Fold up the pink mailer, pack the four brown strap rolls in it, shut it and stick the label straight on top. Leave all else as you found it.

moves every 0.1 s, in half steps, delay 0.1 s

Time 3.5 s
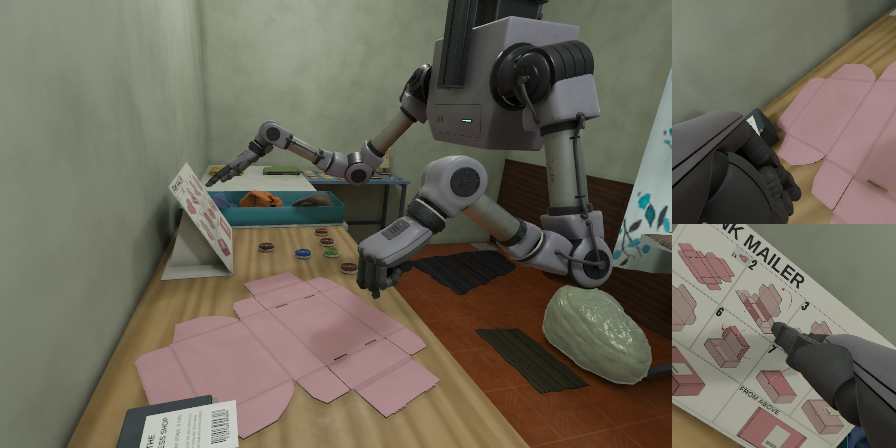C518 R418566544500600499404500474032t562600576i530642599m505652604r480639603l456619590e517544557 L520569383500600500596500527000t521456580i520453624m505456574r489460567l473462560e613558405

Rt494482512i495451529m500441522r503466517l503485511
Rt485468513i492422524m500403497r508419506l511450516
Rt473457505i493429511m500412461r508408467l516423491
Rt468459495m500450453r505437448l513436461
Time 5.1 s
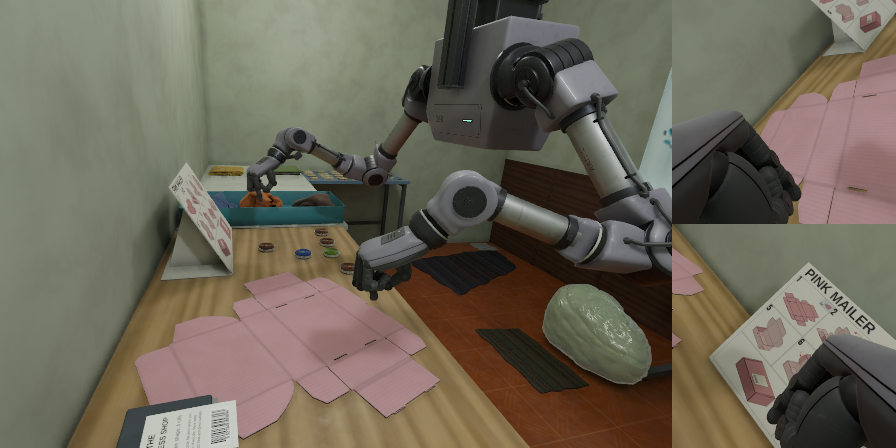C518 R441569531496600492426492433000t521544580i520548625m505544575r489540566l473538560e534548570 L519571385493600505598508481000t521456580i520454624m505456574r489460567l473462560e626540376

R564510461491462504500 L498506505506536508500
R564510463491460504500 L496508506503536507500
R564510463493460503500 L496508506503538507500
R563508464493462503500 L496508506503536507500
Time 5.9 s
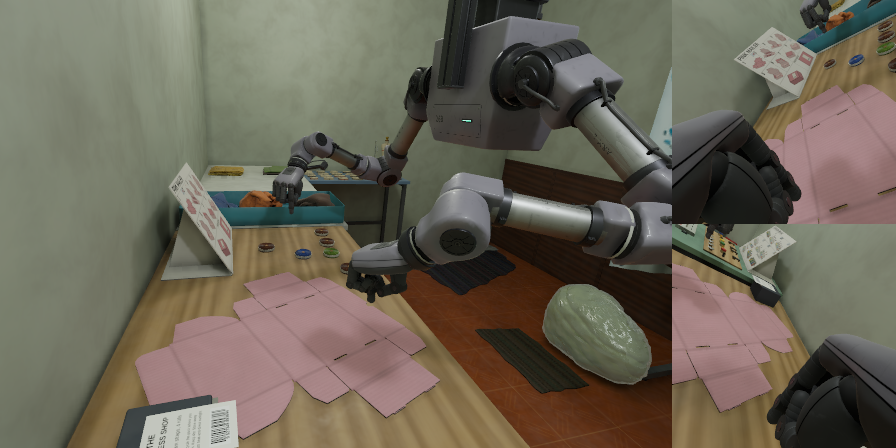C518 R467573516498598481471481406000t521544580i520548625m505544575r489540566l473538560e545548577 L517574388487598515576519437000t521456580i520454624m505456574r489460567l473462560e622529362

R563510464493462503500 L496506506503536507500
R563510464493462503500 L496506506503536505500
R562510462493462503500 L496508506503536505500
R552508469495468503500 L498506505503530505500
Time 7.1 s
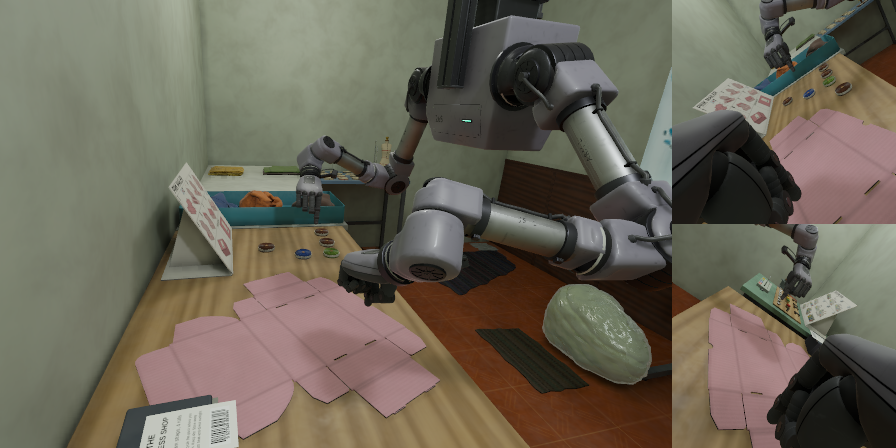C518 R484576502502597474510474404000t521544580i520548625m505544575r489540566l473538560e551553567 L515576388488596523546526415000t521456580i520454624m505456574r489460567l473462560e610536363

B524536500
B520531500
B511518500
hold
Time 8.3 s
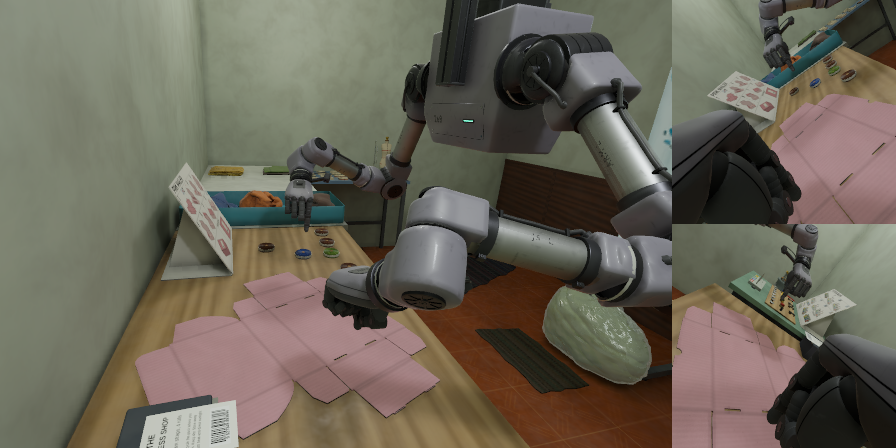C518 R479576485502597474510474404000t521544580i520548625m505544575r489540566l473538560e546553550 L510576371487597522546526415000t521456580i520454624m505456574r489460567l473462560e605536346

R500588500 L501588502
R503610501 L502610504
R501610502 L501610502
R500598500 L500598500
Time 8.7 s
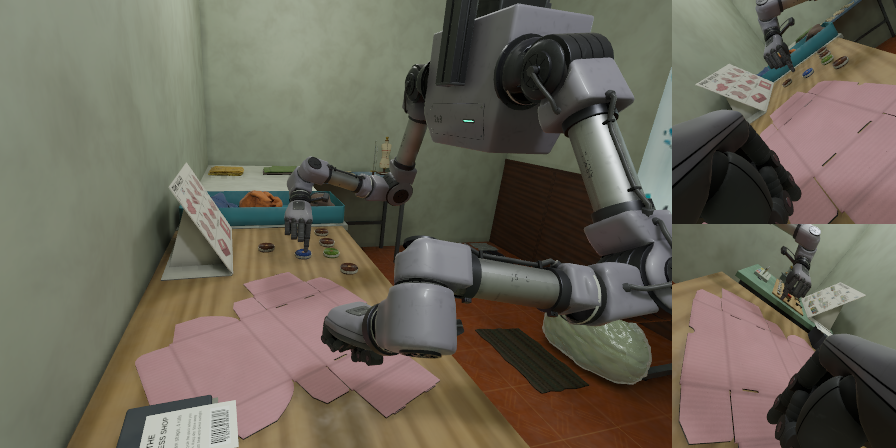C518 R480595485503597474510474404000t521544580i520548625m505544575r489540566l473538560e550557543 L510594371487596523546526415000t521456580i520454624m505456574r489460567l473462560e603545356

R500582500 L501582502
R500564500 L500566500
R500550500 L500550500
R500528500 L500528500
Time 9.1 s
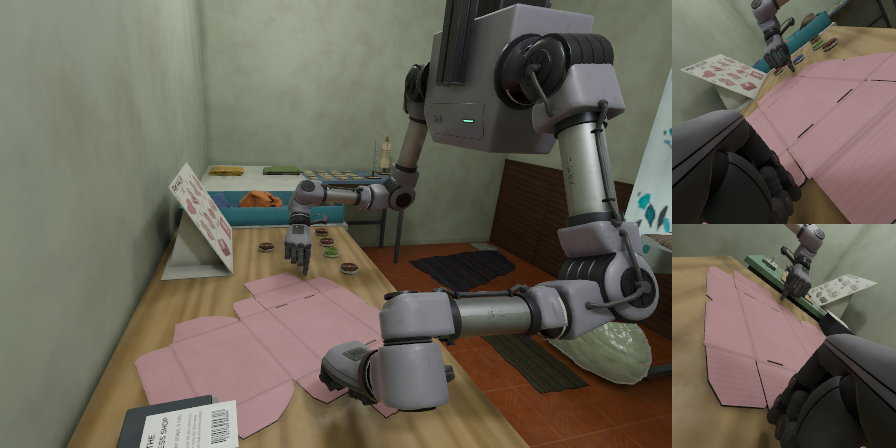C518 R480612485502597474509474404000t521544580i520548625m505544575r489540566l473538560e551559535 L511612371487596523546526415000t521456580i520454624m505456574r489460567l473462560e597553367

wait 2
R500504500
R499504498 L501502502500502500500
R499504487 L502502514
R498504481 L500502529500502500500
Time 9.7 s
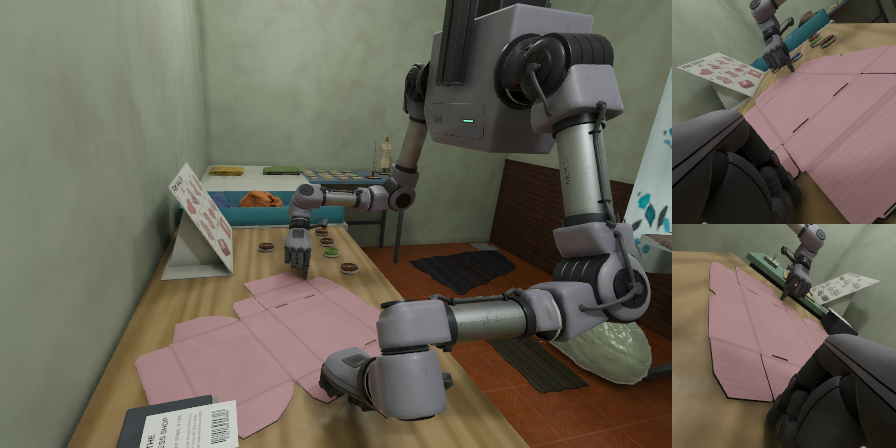C518 R480613485502597474510474404000t521544580i520547624m505544575r489540566l473538560e550559535 L511613371487597523545526415000t521456580i520454624m505456574r489460567l473462560e597553367

R505504502 L495502542499502498500i500497501
R515504528500502500500 L484502547499504498500
R526504545i500504501 L469502541500504500500
R529504544501502497500 L454502530
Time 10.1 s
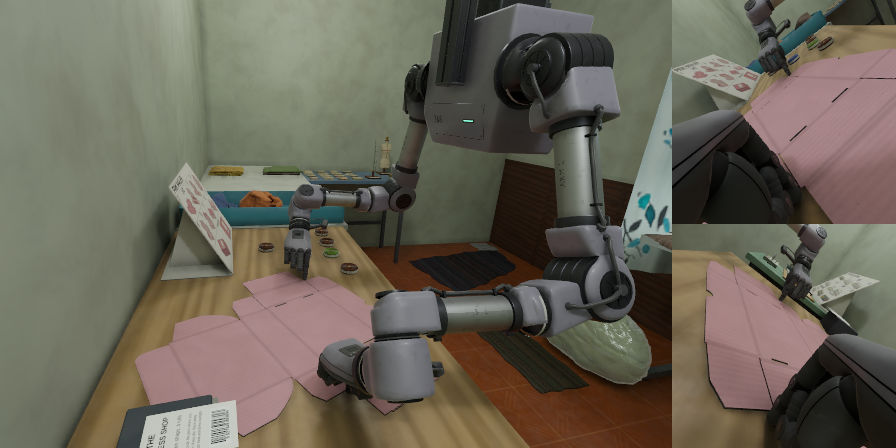C518 R480613485502596474509474404000t521544580i520548625m505544575r489540566l473538560e551559535 L509613378488597523544525414000t521456580i520456623m505456574r489460567l473462560e596556373

R526504523 L443502509500492500500
R524504504i500499500 L439502493500484500500
R524504491 L438502481500474500500
R523504487500498500500i500499500 L437502479500468500500i500495502
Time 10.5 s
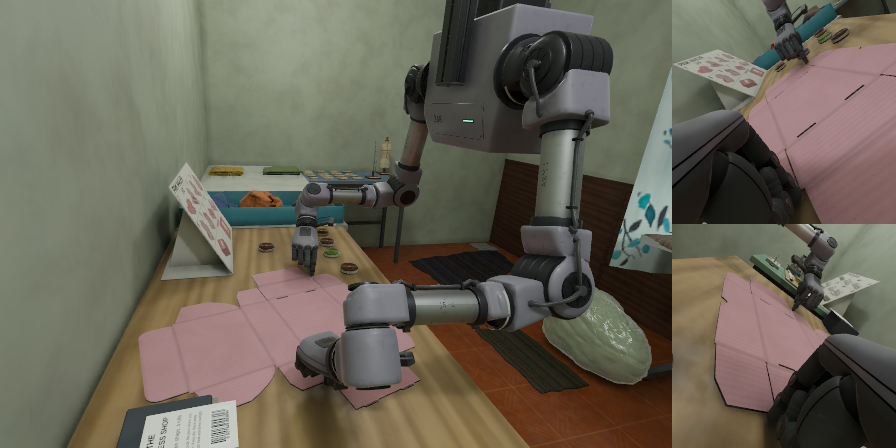C518 R485613490502597474508474404000t521544580i520547624m505544575r489540566l473538560e556557542 L498613381488597522547526416000t521456580i520455624m505456574r489460567l473462560e586558378

R522504490i500502501 L440502484500468500500i500495502
R523504493 L438504496498470501500i500494502
R525504506i500504502 L444504517498480501500
R525504515i500505502 L454504533498488501500
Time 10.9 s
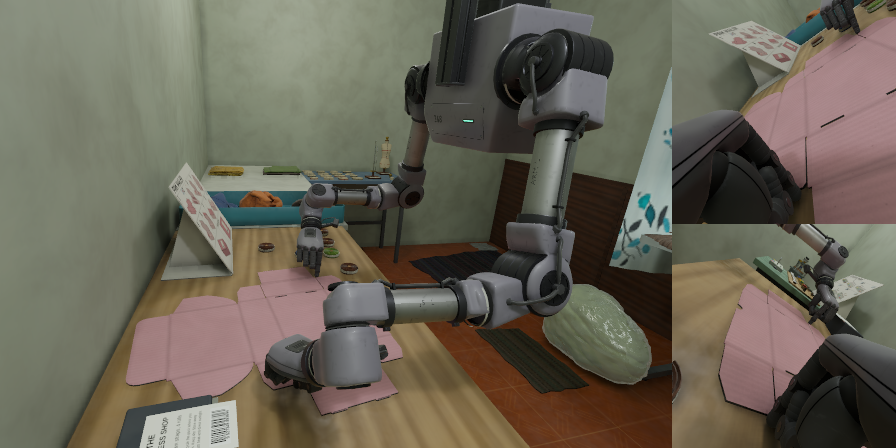C518 R489613488502597474509474404000t521544580i520544623m505544575r489540566l473538560e559558541 L485613378483597519564526428000t521456580i520454624m505456574r489460567l473462560e579558380

R516504515 L472504529501494502500
Ri500504502
Ri500506502 Li501490503
Ri501507502
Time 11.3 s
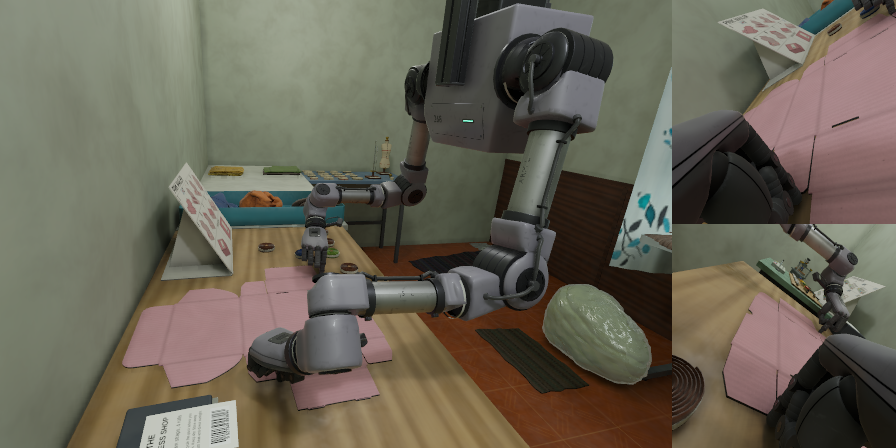C518 R491613490502597474509474404000t521544580i520544623m505544575r489540566l473538560e561557544 L478613381482597518568526431000t521456580i520457623m505456574r489460567l473462560e574559385

R504498500 L503498505i501489504
R504466498 L503466505i501490503
R501430497 L503432505i501490503
R497412499 L498412501i500498501
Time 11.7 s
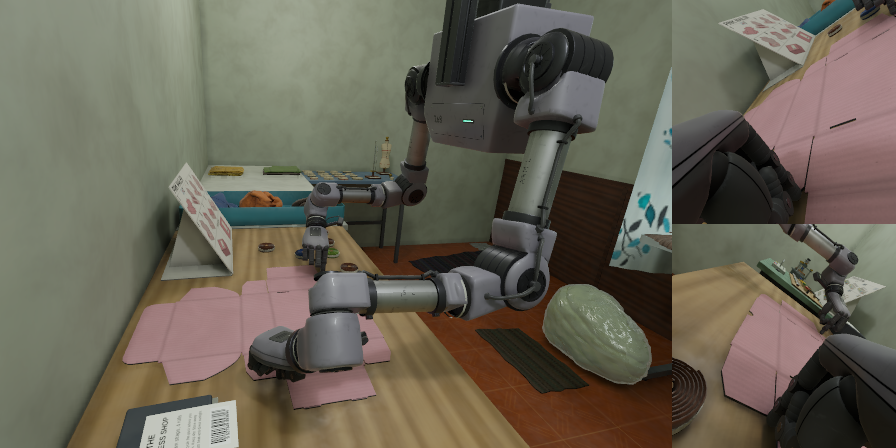C518 R492611490503597474509474404000t521544580i520546624m505544575r489540566l473538560e562556545 L478611382482597519568526431000t521456580i521451625m505456574r489460567l473462560e575559385

R500416500i500502501 L500416500i500502499
R503448501 L500448500i500504499
R502480499i500501500 L500482500
Ri500499500
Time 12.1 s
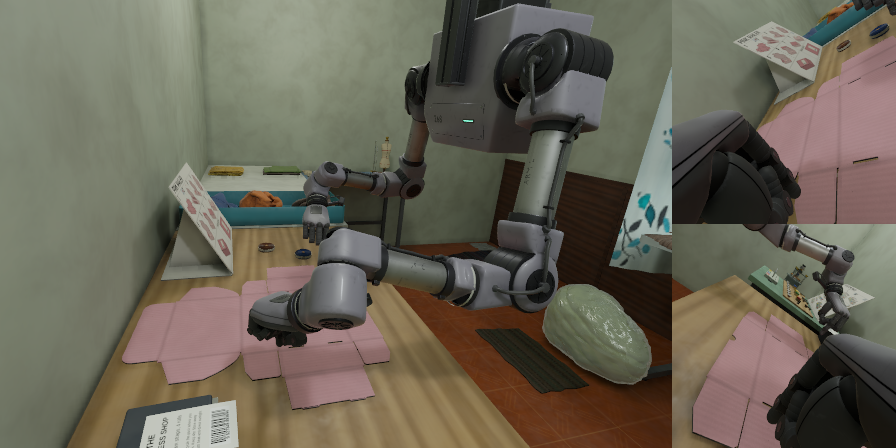C518 R492595490502597474509474404000t521544580i520548625m505544575r489540566l473538560e561553553 L478595382482597518568526431000t521456580i521451625m505456574r489460567l473462560e577559383

hold
Ri500499500
hold
R499502503
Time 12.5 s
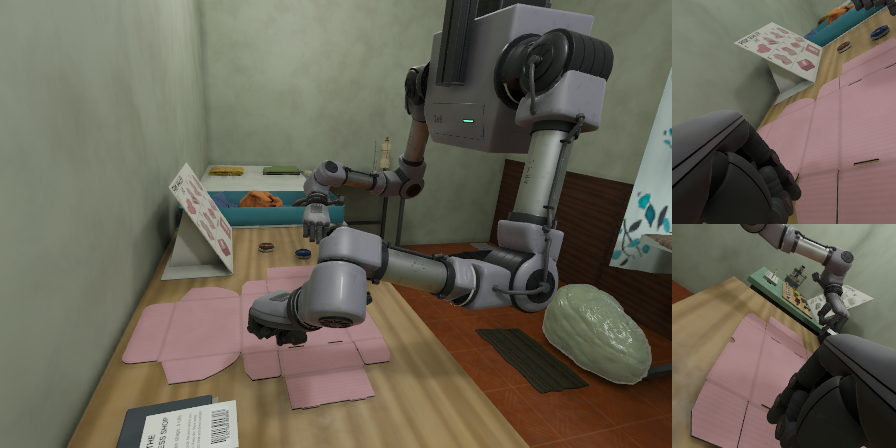C518 R492594490503597474509474404000t521544580i520548625m505544575r489540566l473538560e561553553 L478595382482597519568526431000t521456580i520453625m505456574r489460567l473462560e577559383

hold
hold
hold
hold
Lt500500508i501491503
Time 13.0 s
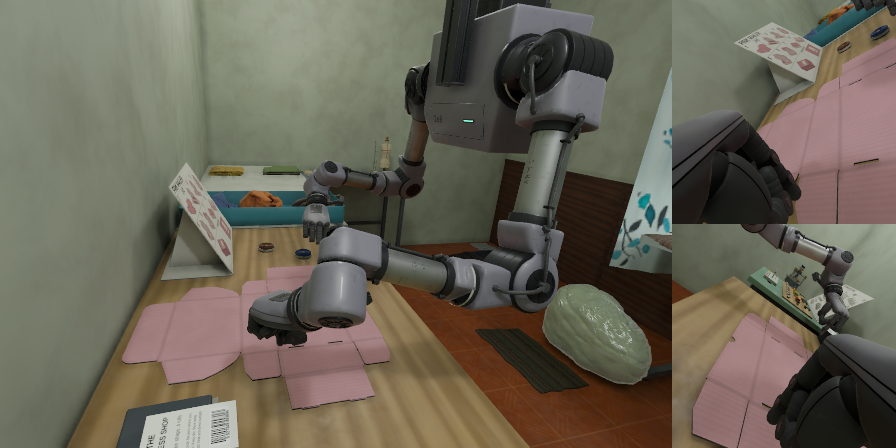C518 R492595490503597474509474404000t521544580i520547625m505544575r489540566l473538560e561552554 L478595382482597519568526432000t521456580i520453625m505456574r489460567l473462560e577559383

Lt498507527i502473505
Lt496530542i504458503
Lt495553534i505453497
Lt496549517i503467495
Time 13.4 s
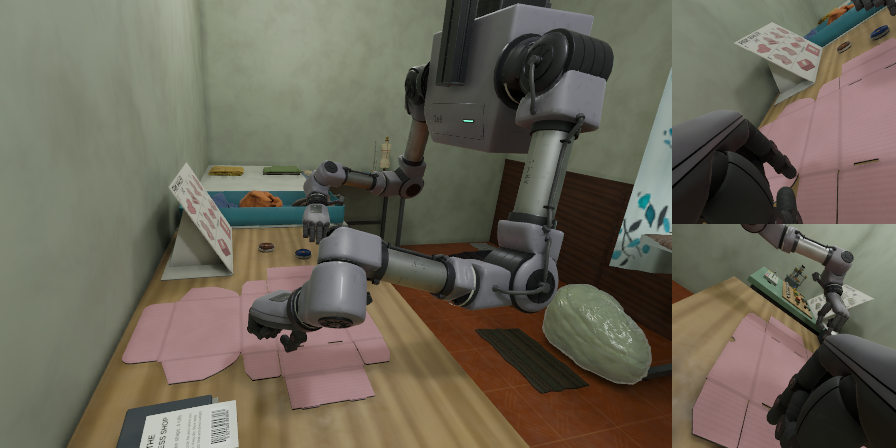C518 R492595490503597474509474404000t521544580i520547625m505544575r489540566l473538560e561552553 L478595382482597519568526431031t517481622i524413629m505456574r489460567l473462560e577559383

Lt498529502
Lt499511498
hold
hold
hold
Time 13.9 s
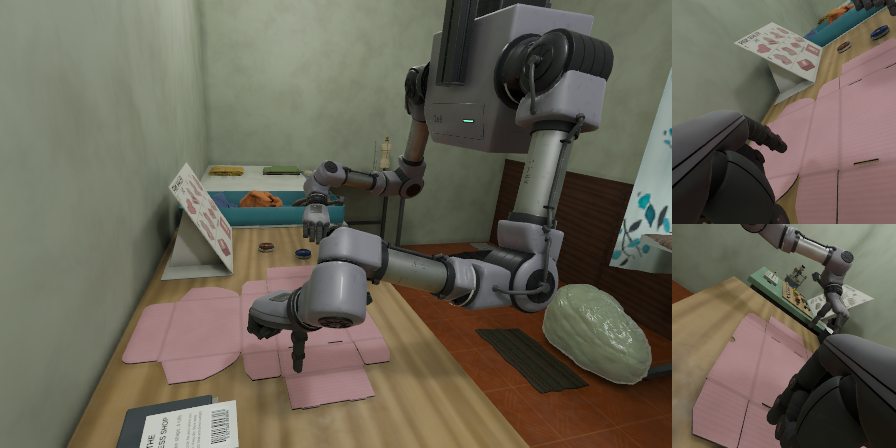C518 R492595490503597474509474404000t521544580i520547625m505544575r489540566l473538560e561552553 L478595382482597519568526431071t515512623i526396625m505456574r489460567l473462560e577559383

Rt500500508i501509503
Rt498491529i502527505
Rt496467542i504544503
Rt495449534i504543499
Rt496454516i503533495
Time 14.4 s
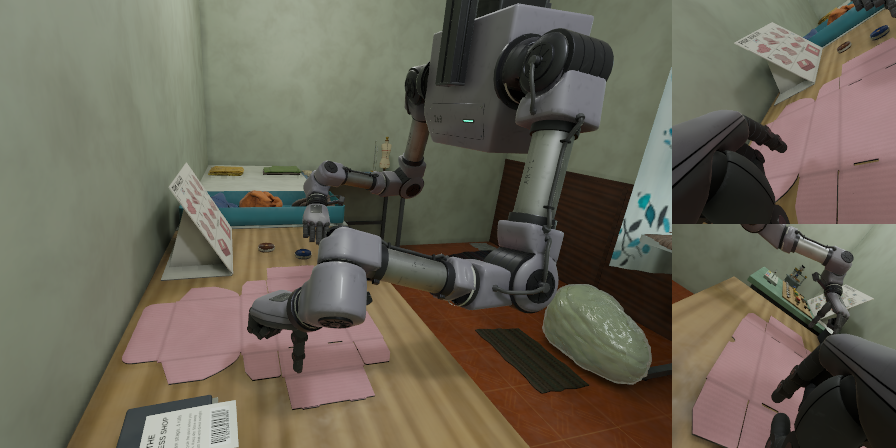C518 R492595490503597474509474404019t518528617i523580629m505544575r489540566l473538560e561552553 L478595382482597519568526431071t515512623i526396625m505456574r489460567l473462560e577559383

Rt498472501
Rt499488498
hold
Rt500498499
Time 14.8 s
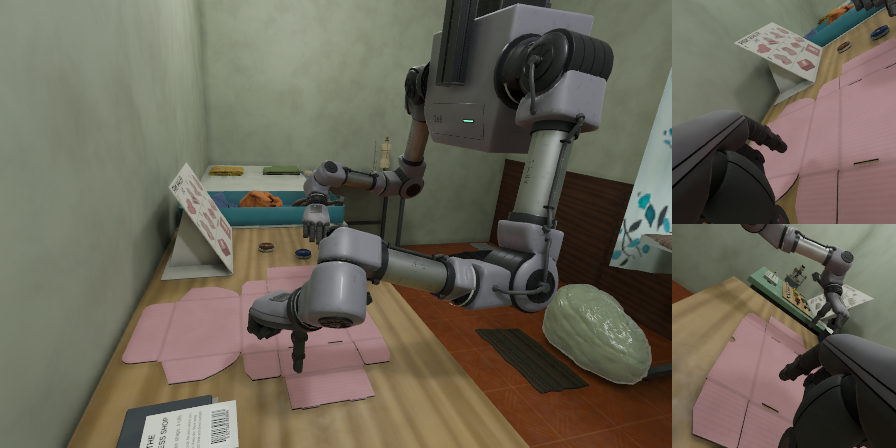C518 R492595490503597474509474404068t515488623i525600626m505544575r489540566l473538560e561552553 L478595382482597519568526431071t515512623i526396625m505456574r489460567l473462560e577559383

R492500497t500503501i500502500 L499500498500502500500t500499500i499506501
R456504485503498501500t501506501i500498499 L495504498497512499500t500496501i499509501
R417510468503496501500t500509501i499494499 L488508499497522499500t500492501i499511501
R394510457503494501500t500511501i499491500 L482508500497528499500t500490501i499510499
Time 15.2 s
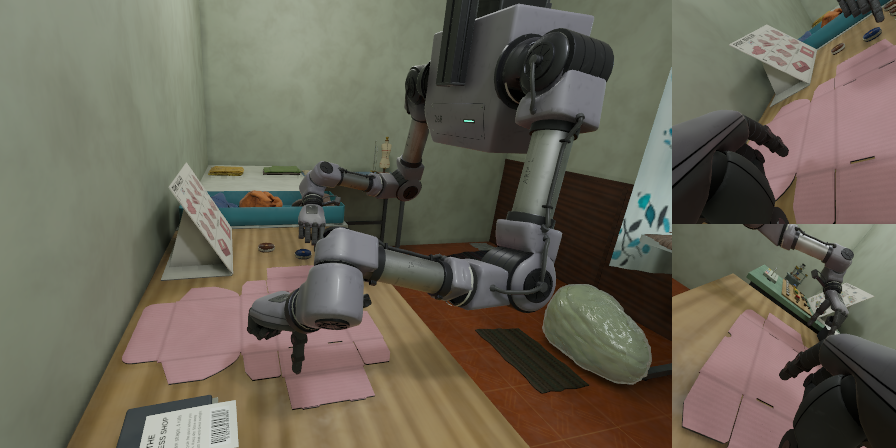C518 R486596489502597475510475404064t515492624i525599626m505544575r489540566l473538560e558554550 L478595382483597519564525427065t515509624i525403626m505456574r489460567l473462560e575558383

R395510459504494500500t500511499i499491498 L484510499496530497500t500489500i499511494
R395510461504494500500t500511493i499490493 L485512501496530497500t500490496i499511489
R395510461504494500500t500511488i499489488 L484512499496528497500t500489491i499510486
R395510459505494502500t500510485i499490486 L485512501496528497500t500489487i499509490
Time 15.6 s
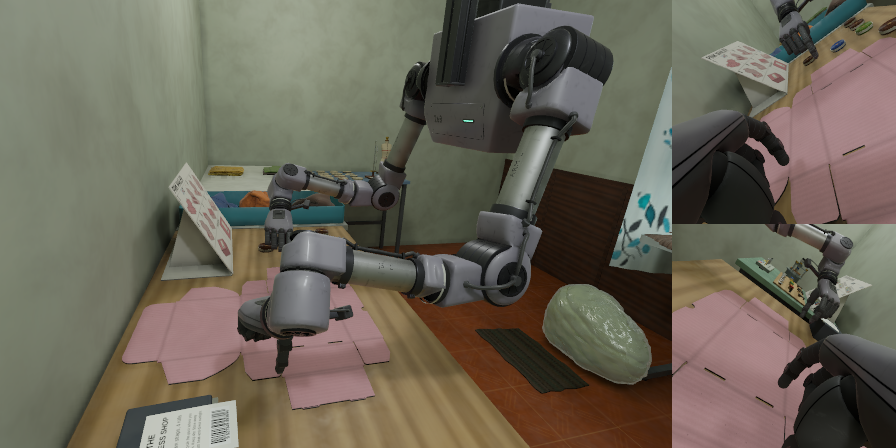C518 R464598480504597477514477404042t515507621i524585621m505544575r489540566l473538560e537558530 L475598382488597519548523415043t515495623i524418617m505456574r489460567l473462560e564556382

R401510463505494502500t500510490i499491491 L487510501496528497500t500490488i499509495
R441506477t500510495i499491496 L491506500499518498500t500490492i500504498
R481502493t501504500i500496499m500500499r500500499l500500499 L498502501t500491496i500503499
Rt500502499r500500499l500499500 Lt500497499i500502500
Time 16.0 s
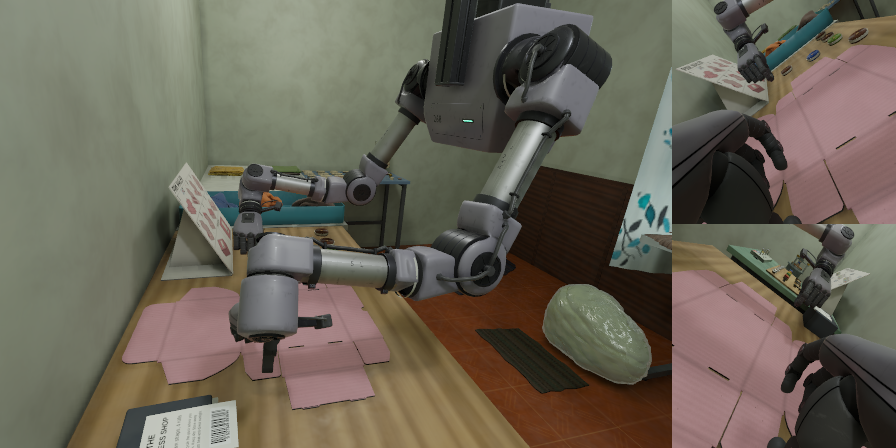C518 R447599474504598479518479404023t515520609i523573610m505544575r489540566l473538560e517552516 L472599382493598520534521408025t515482609i523427610m505456574r489460567l473462560e554552382

Rt500502499i500499499r500499500 Lt500497499
R498500501t500507498i499492498m500500499r500500499l500500499 Lt501498499i500503499m500500499r500500499l500500499 B500499501
Rt500502500i500498500m500500501r500500501l500501500 Lt500498500i500501500m500500499l500500499 B502494506
Rt501503499i500496499m500500499r500501499l500500499 Lt500498500i500504499 B504487514
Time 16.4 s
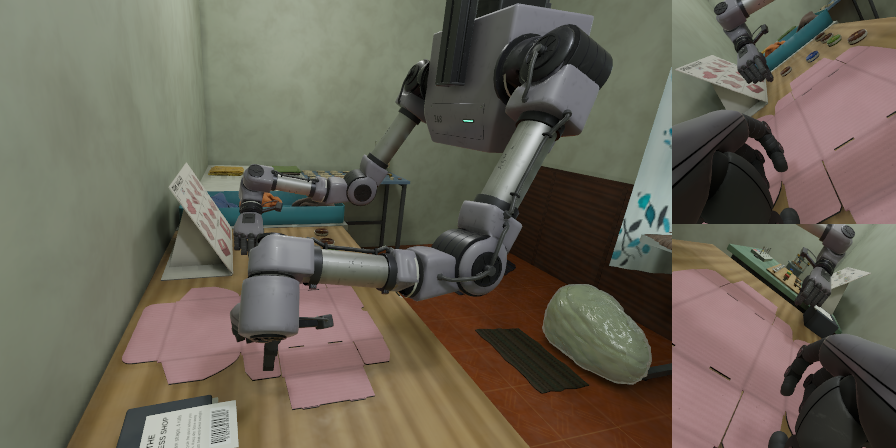C518 R447600474504598480518479404017t516524608i523568609m505544573r489540565l473537559e517552515 L473599382493598520534521408019t516478608i523430609m505456574r489460566l473462559e554552382

Rt500498501i500503501m500500501r500500501l500500501 Lt500501501i500499501m500500501l500500501 B504485516
Lt500501500m500500501l500500501
Lt500501500
hold
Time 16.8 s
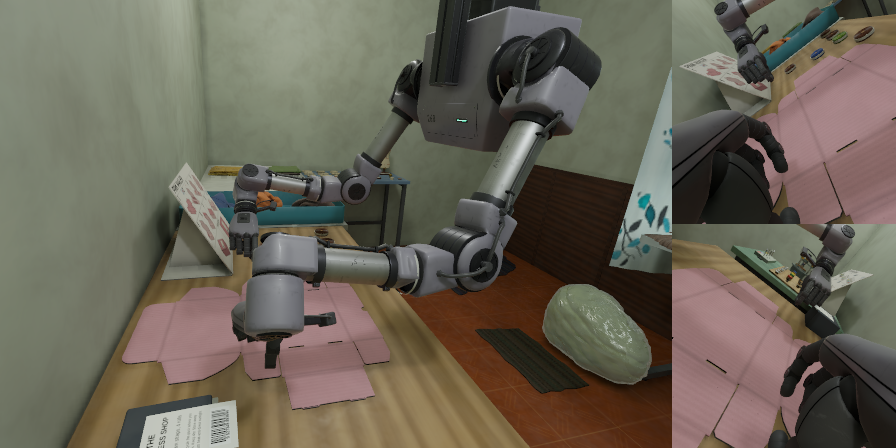C518 R444600474504598480521479404019t516523609i523570609m505544574r489540566l473538560e513552518 L473599383492598519537521410019t516478608i523430610m505456574r489460566l473462560e554552385

hold
hold
hold
R500506500 L498506501
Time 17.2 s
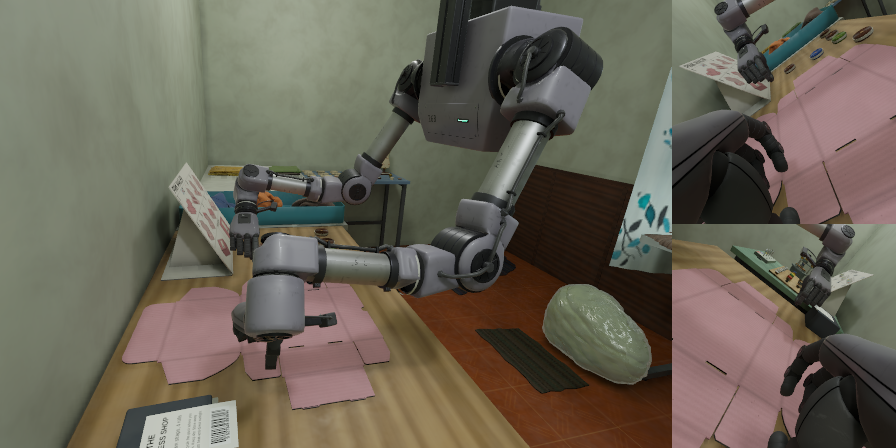C518 R445600473504598480521479404019t516522609i523570609m505544574r489540566l473538560e513552517 L473599382492598519537521410020t516478608i523429610m505456574r489460566l473462560e554552385

R504530503500502500500 L492532506500502500500
R506556504500504500500 L487558510500506500500
R505560502500504500500 L488558508
R502550499 L493548503
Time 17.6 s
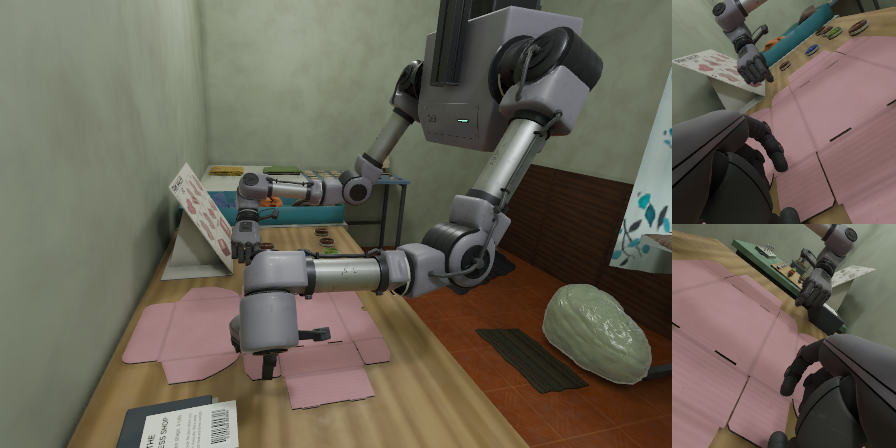C518 R446608474504598480519479404019t516522609i523570609m505544574r489540566l473538560e513552517 L471608384493598520535521409020t516478608i523429610m505456574r489460566l473462560e551550386

R499540498 L496540502
R500536500 L499538503
R500522500 L501524502
hold
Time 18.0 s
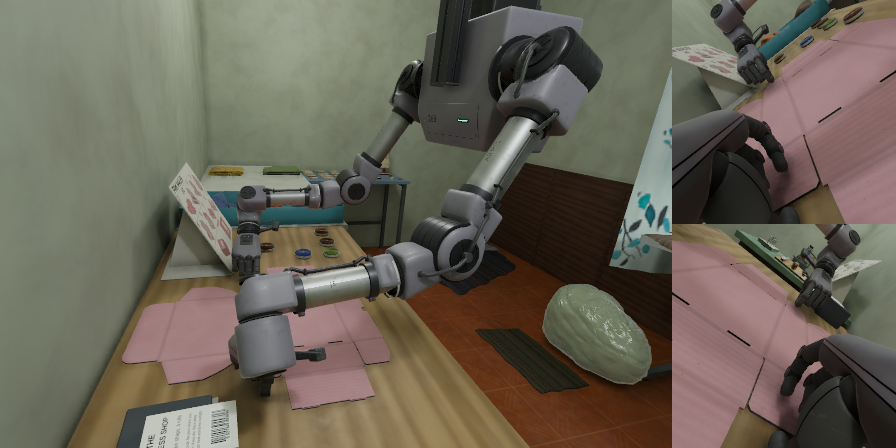C518 R445615474504598480519479404019t516523608i523570609m505544574r489540566l473538560e512551515 L470615384493598520535521409019t516477607i523429610m505456574r489460566l473462560e546548387

hold
Rt498499501
R505506497 L502506504t498501502
R507504490 L501504511t498502503
R508500483t498498502 L500500518
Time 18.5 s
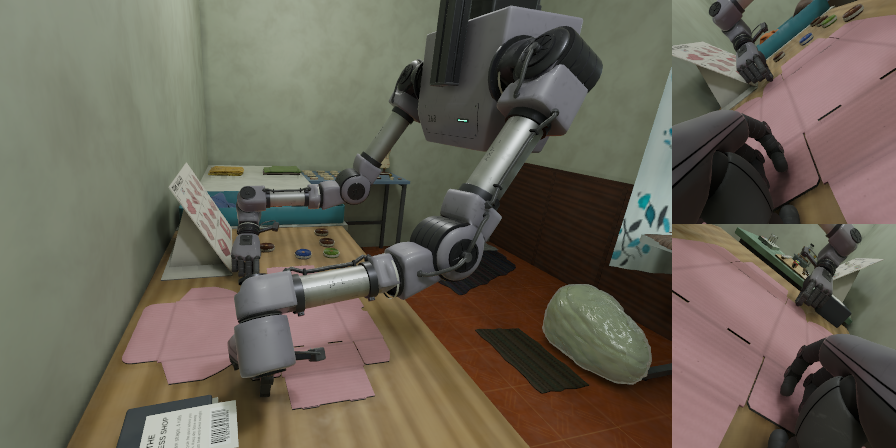C518 R445616474504598480518480404019t516523607i523570609m505544574r489540566l473538560e512551515 L470616384493598519535520408019t517477607i523429610m505456574r489460566l473462560e546548387

R509498481 L497500521
R508498483 L497500521
R504498489 L499500516
R503496492497500499500 L501498511
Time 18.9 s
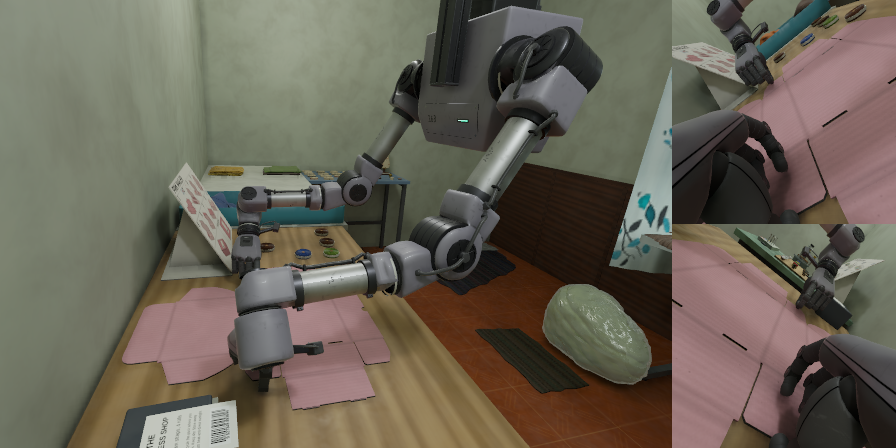C518 R446615470504598480519480404021t514521609i523570609m505544574r489540566l473538560e513552513 L469615387493598519535520408022t515480609i523429610m505456574r489460566l473462560e546549389

R504482494490500498500t501502500 L501484511508502503500t500497500
R505466491483500497500t501503499 L501468511516502506500t501496499
R505456487480500496500 L497458512521500508500t501494498
R505458482478500495500t501506497 L496456515521500508500t502492497
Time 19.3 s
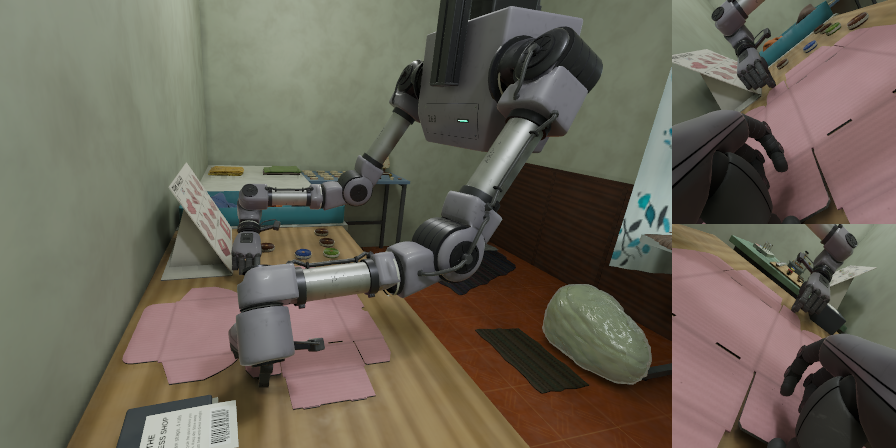C518 R447611470504597475518475405024t514518611i523570609m505544574r489540566l473538560e514552515 L469612388491597523534525409025t514483611i523429610m505456574r489460566l473462560e548550388

R508460479478500495500t501507497 L495458522521500508500t502491497
R511464471478500495500t501508497 L494464529521500508500t502490497
R513466463476500496500t501508498 L492468539523500507500t502489498
R515472456476500496500t501508499 L492472548524500509500t501490499
